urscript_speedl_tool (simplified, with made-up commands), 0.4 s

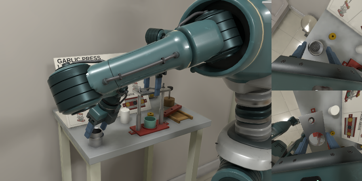R 74 304 914, -1 100 0, -54 0 84, 60. L -129 416 775, -36 90 26, 59 0 81, 68. Base. Camera 473, 1 32 95, 100 -3 0

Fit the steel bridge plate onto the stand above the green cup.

right: speedl(in_tool([-0.001, 0.000, 0.042, 0.00, 0.00, 0.00]), a=5)
right: rq_move(140)
left: speedl(in_tool([0.000, 0.000, 0.001, 0.00, 0.00, 0.00]), a=5)
left: rq_move(97)
set_base([0.000, 0.000, 0.000])
